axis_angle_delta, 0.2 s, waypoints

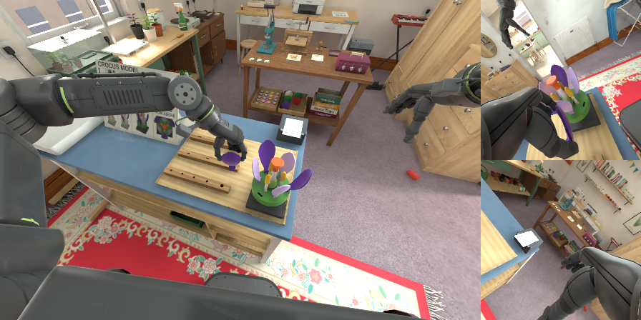R 476 -309 332, 0 0 -100, 100 0 0, 81, tips 13 -10 103, 18 89 104, 3 90 105, -11 90 102, -24 88 86. L 423 70 214, -15 -1 -99, -10 99 1, 33, tips 12 -8 104, 12 -69 105, 5 -38 53, -9 -36 47, -18 -35 43. Base. Head 7 52. Camera 128 9 587, 61 7 -79, 12 -99 0

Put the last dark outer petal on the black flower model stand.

right position: 0.0 0.0 0.0
left position: -2.8 -2.0 0.3; rotation: -0.05 0.05 -1.00 11.6; gripper: 1.8; thumb: 0.1 -1.9 -0.2; index: 0.2 1.8 -0.3; middle: 0.0 0.0 0.0; ring: 0.0 0.0 0.0; little: 0.1 0.1 0.1
base: 0.0 0.0 0.0
